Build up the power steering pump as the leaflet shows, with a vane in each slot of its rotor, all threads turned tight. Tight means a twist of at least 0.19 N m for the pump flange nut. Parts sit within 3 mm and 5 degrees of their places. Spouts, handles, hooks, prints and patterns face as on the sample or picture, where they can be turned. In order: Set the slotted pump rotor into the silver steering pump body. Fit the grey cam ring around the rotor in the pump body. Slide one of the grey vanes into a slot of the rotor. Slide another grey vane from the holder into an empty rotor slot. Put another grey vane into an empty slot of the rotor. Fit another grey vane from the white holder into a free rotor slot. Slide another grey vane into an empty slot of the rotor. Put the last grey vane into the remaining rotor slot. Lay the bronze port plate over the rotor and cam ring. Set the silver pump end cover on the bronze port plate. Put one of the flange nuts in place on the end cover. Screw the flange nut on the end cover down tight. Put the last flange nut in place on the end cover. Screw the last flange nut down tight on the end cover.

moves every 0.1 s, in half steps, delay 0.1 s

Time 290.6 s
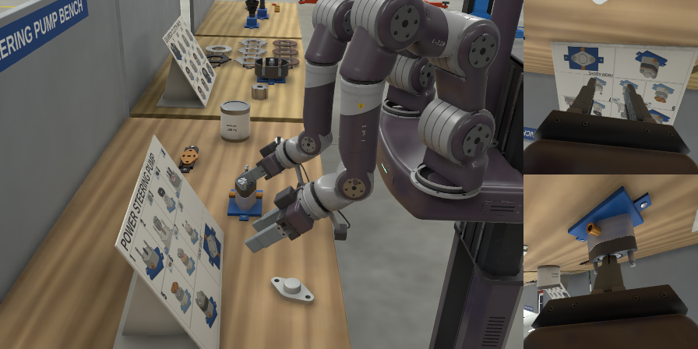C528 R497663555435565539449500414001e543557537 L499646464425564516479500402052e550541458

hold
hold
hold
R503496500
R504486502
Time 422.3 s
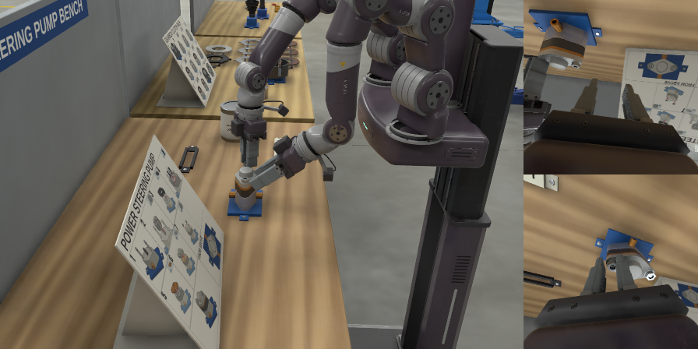C528 R497659567500600500546500411022e540553594 L500647523425564515480500402046e551541517

R503498503500452500500
R499498506501410502500
R497498505501394502500
R495500507500390500500
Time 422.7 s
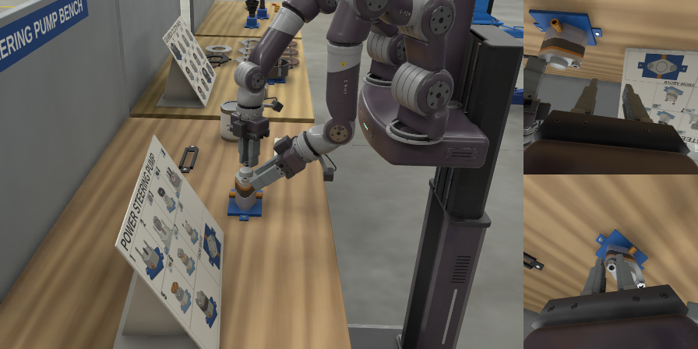C528 R497659567500600500581500441022e540553595 L500647523425564515480500402046e551541517

R495498504500390500500
R497498503501390502500
R497498503501390502500
R497498500501392502500
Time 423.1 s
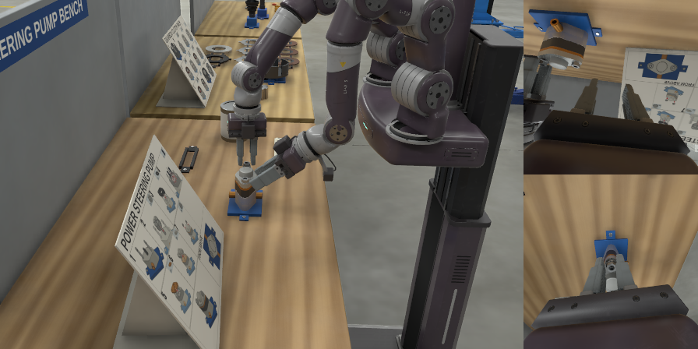C528 R495659568501600500598499521022e539554595 L500647523425564515480500402046e551541517

R496498498500392503500
R496498498498398501500
R500498500500438500500
R501498502500478500500
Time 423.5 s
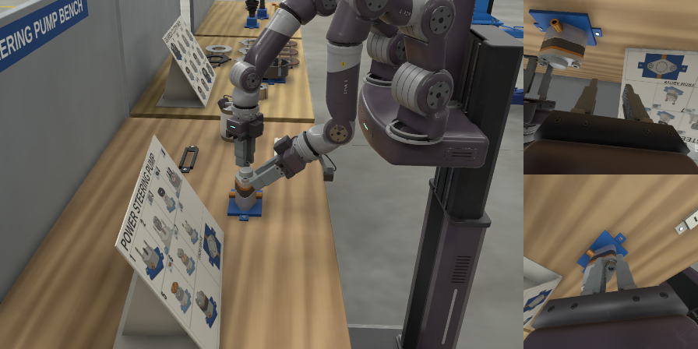C528 R494659567501600500556500583022e538555594 L500647523425564515480500402046e551541517

hold
hold
R503498503500500500478
hold
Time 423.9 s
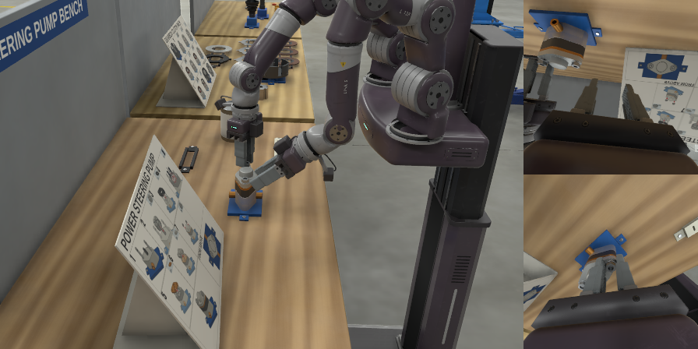C528 R494659567501600500553500585018e538555594 L500647523425564515480500402046e551541517

hold
hold
R504498505500508500500
R505500506500548500500
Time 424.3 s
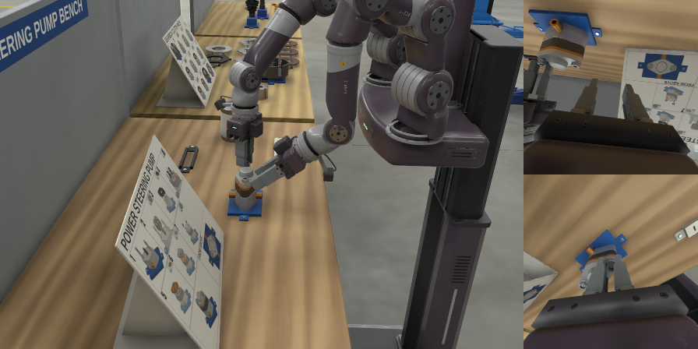C528 R494659567501600500553500585017e538555594 L500647523425564515480500402046e551541517

R508500506500588500500
R508500506500606500500
R509500505499610498500
R508500504499610498500
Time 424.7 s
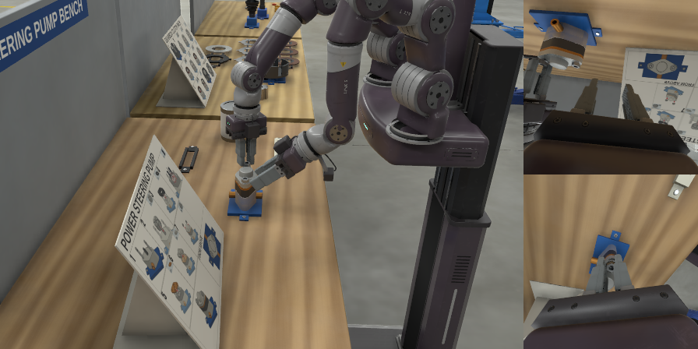C528 R495659567500600500594500535017e539554595 L500646523425564515480500402046e551541517

R510500502499610498500
R508500501499608498500
R507500499499608498500
R506498498499610498500
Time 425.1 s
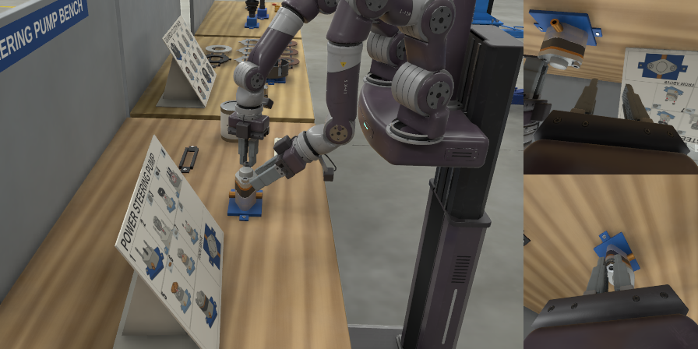C528 R497659567500600500589500454015e540554595 L500647523425564515480500402046e551541517

R506498498499602498510
R503498500499564498507
hold
hold
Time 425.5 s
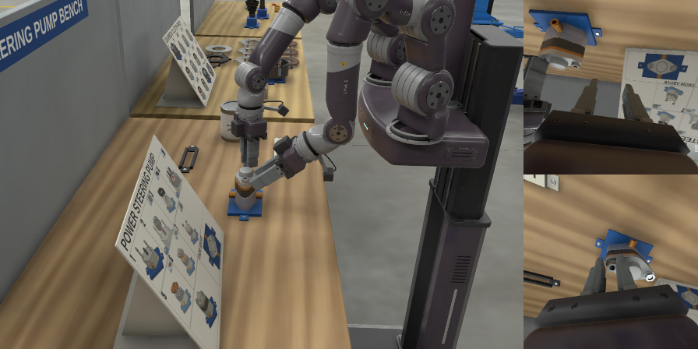C528 R497659567500600500547500412022e540554594 L500647523425564515480500402046e551541517

R503498500498492501500
R501498502498454501500
R499498506500412500500
R498498507501392502500
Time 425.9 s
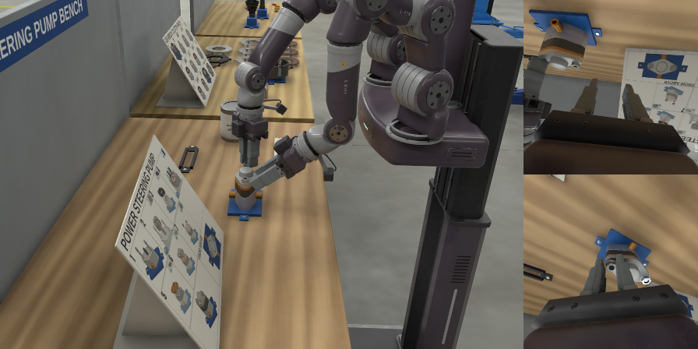C528 R497659567500600499567499426022e540554594 L500646523425564515480500402046e551541517

R495498507501390502500
R495498504501392502500
R496498501501392502500
R496498501501390502500
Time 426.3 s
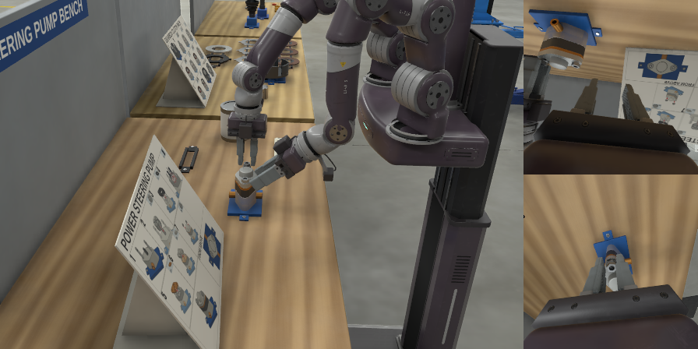C528 R496659568500600500600500499022e539554595 L500647523425564515480500402046e551541517

R496500501500390500500
R497500500500392500500
R499498498500398503478
R500496500500436503500
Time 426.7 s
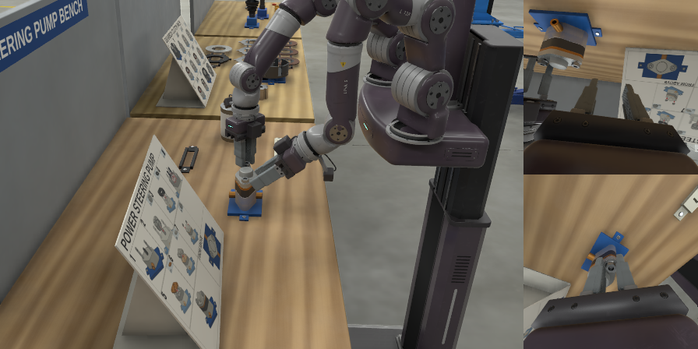C528 R494659567500600500561500579017e538555594 L500647523425564515480500402046e551541517

R504498502500478500500
R503498503500496500500
R504498505500508500500
R507498505500548500500
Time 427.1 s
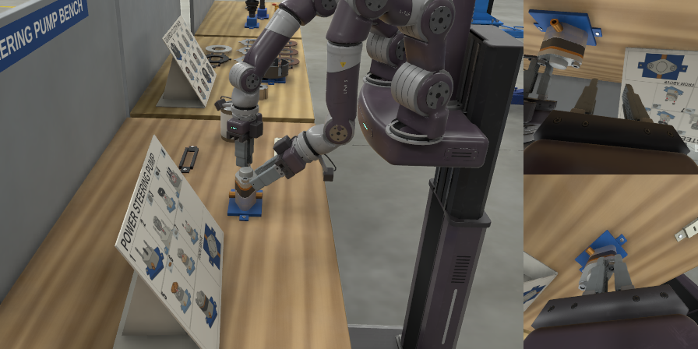C528 R494659567500600500553500585017e538555594 L500646523425564515480500402046e551541517

R508498506499588498500
R508498506499606498500
R509498505499610498500
R510498502499610498500
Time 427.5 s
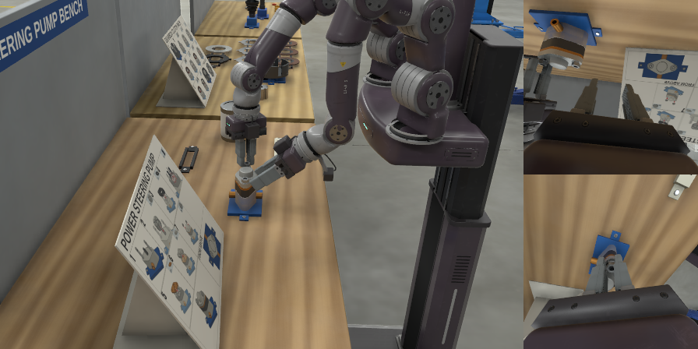C528 R495659568500600500594500535017e539555595 L500646523425564515480500402046e551541517

R510498502499610498500
R508498501499610498500
R507498499499610498500
R506498498499610498500
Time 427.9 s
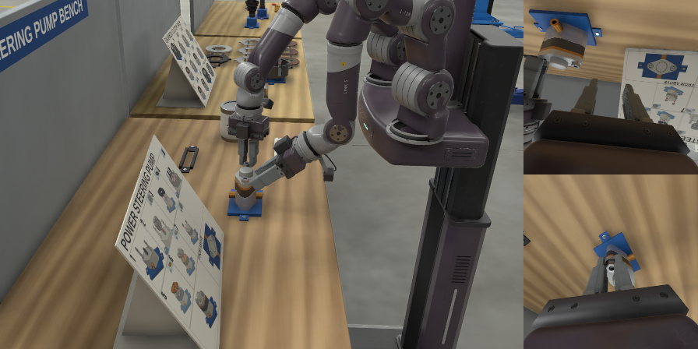C528 R497659567500600500589500453017e540554595 L500647523425564515480500402046e551541517

R506498498499602498510
R503498500497564500505
R501498502
hold
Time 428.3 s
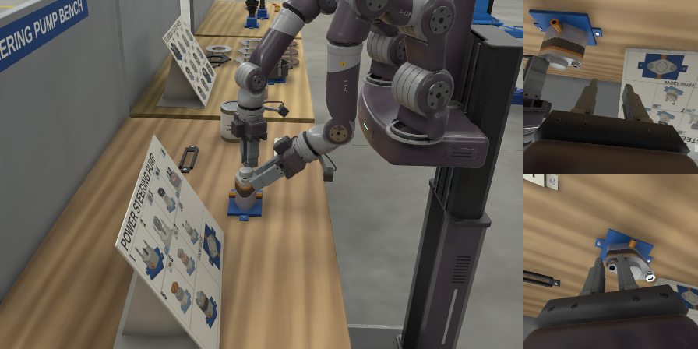C528 R497659567500600500547500412022e540554594 L500647523425564515480500402046e551541517

R503498500499492498500
R501498504500454500500
R498498507501412502500
R497498505501392502500
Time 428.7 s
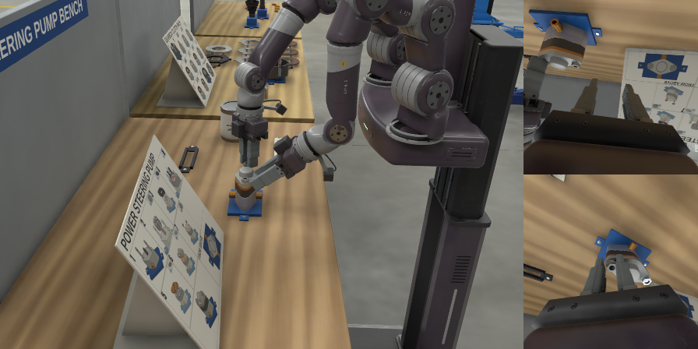C528 R497659567500600500567500426022e540554594 L500647523425564515480500402046e551541517

R497498505500390500500
R495498504500390500500
R497498503501390502500
R497498503501390502500
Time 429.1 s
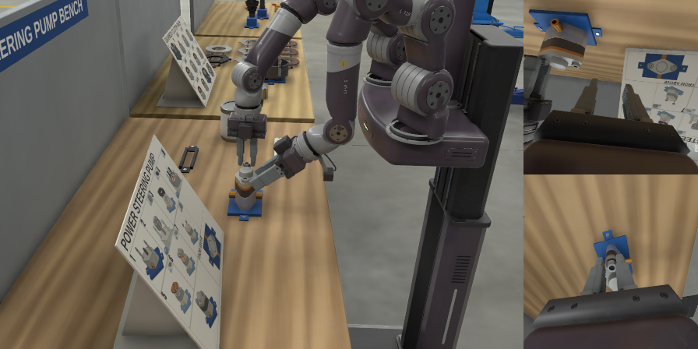C528 R496659568501600500600499500022e539554595 L500647523425564515480500402046e551541517

R497498500501392502500
R496498498500390503500
R496498498498398501500
R500498500500438500500
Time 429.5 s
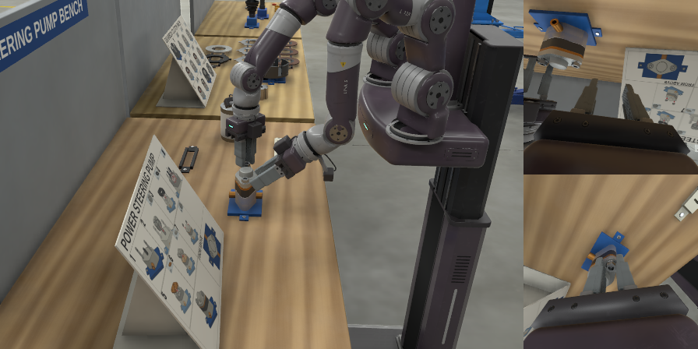C528 R494659567500600500568500574022e539555594 L500647523425564515480500402046e551541517

R501498502500478500500
hold
hold
R503498503500500500478
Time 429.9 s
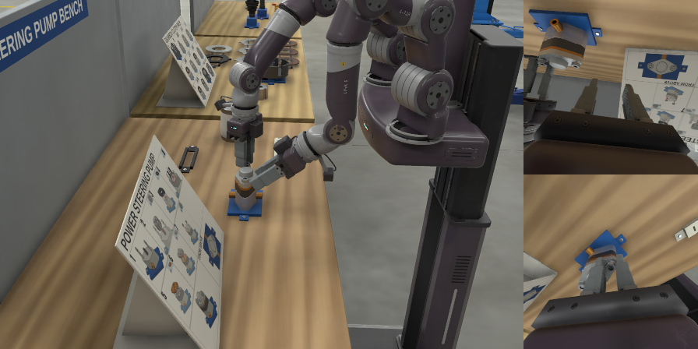C528 R494659567501600500553500585022e538555594 L500647523425564515480500402046e551541517

hold
hold
hold
R505498503500508500500
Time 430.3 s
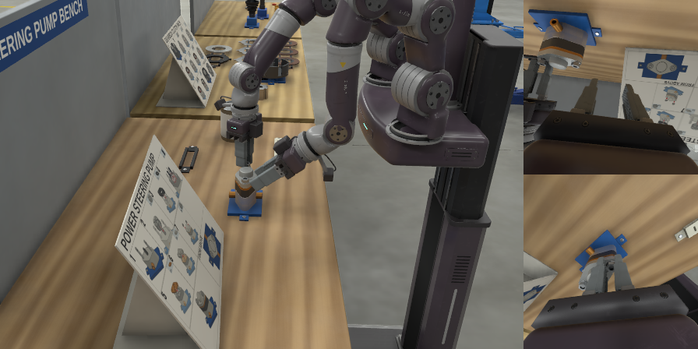C528 R494659567501600500553500585017e538555594 L500647523425564515480500402046e551541517

R507498505500548500500
R508498506500588500500
R509498505500606500500
R509498505499610498500
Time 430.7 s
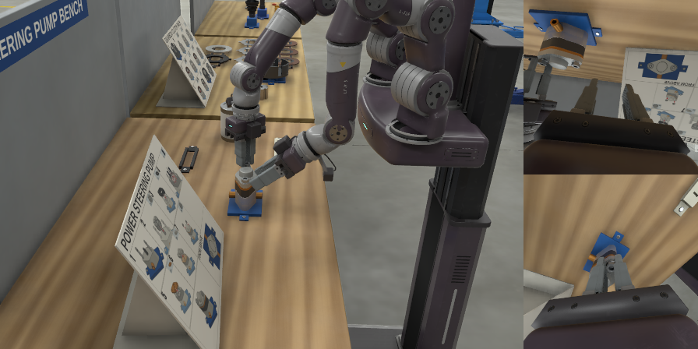C528 R495659567500600500584500554017e539555595 L500647523425564515480500402046e551541517

R510500502499610498500
R510498502499608498500
R508498501499608498500
R507498499499610498500
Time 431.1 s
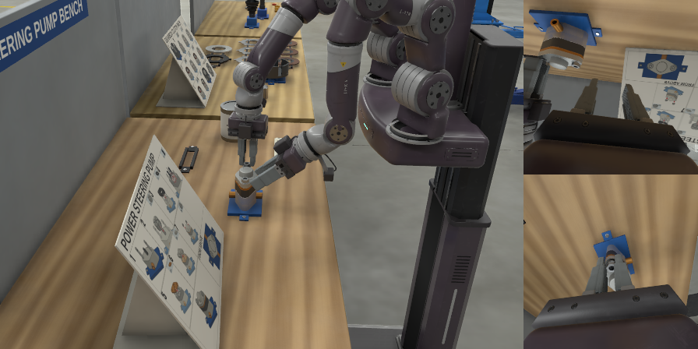C528 R496659568500600500596500473017e539554595 L500647523425564515480500402046e551541517

R506498498499610498500
R506498498496602498510
R502498499497562500505
R501498502499522498500
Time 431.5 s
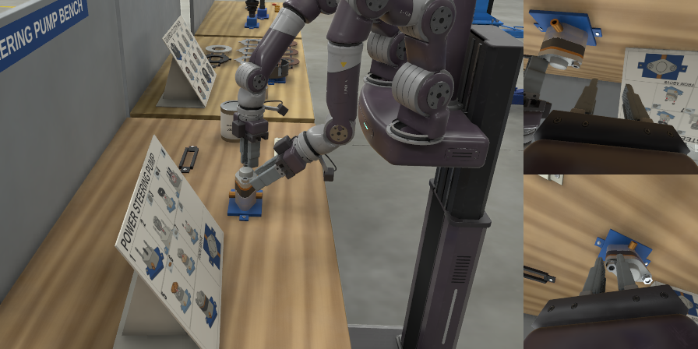C528 R497659567499600500551500414027e540554594 L500647523425564515480500402046e551541517

hold
R503498500499492498500
R501498504500454500500
R498498507500412503500
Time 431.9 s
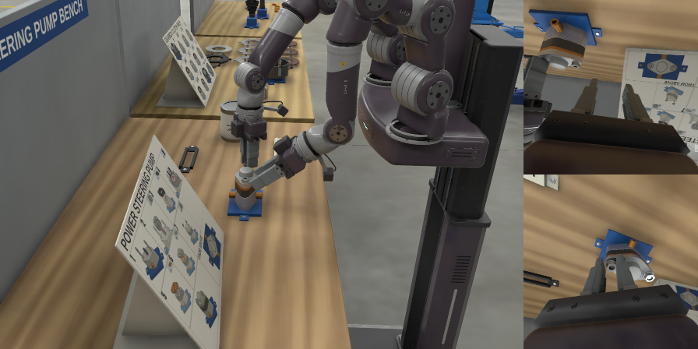C528 R497659567501600500553499415022e540554594 L500647523425564515480500402046e551541517

R497498505500394503500
R497498505500390500500
R495498504501390502500
R494498502501390502500
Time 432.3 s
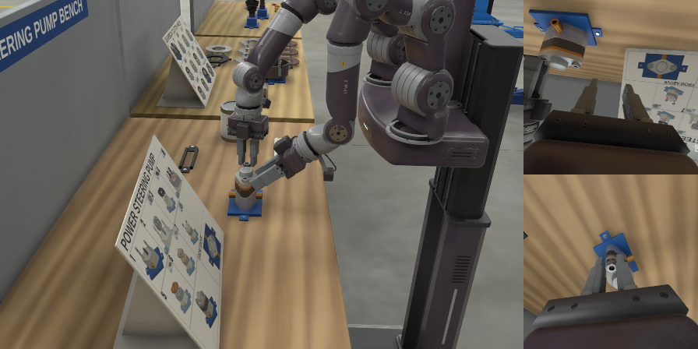C528 R496659568501600499598499479022e539554595 L500647523425564515480500402046e551541517

R496498501501390502500
R498500501501392502500
R499500498501390502500
R499498498500398500478
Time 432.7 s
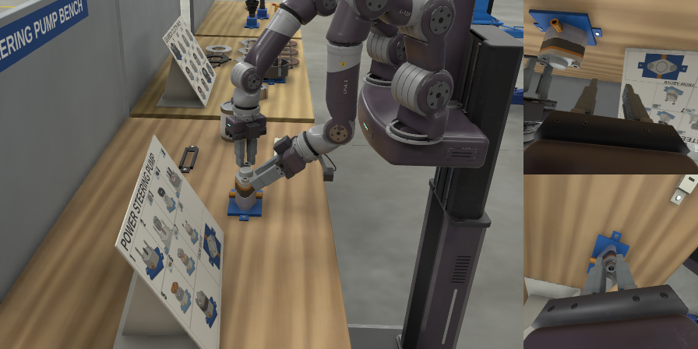C528 R495659567500600500581500559022e539555595 L500647523425564515480500402046e551541517

R500498500500438500500
R503498503
R503498503500498500500
R504498505500508500500
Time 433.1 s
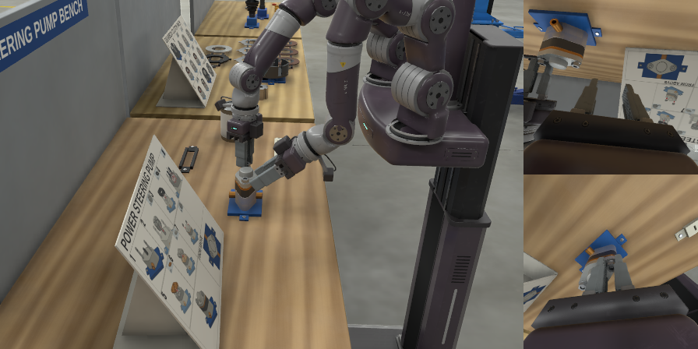C528 R494659567501600500553500585018e538555594 L500647523425564515480500402046e551541517

R505498506500546500500
R506498508500588500500
R508498506500606500500
R508498506499610498500
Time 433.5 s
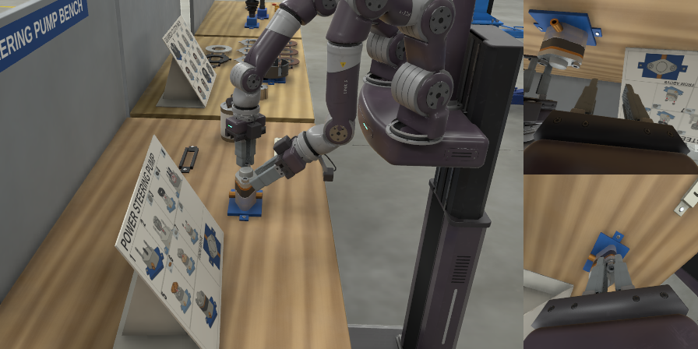C528 R495659567500600500585500553018e539555594 L500647523425564515480500402046e551541517

R508498504499610498500
R508498504499608498500
R508498501499610498500
R508498501499610498500
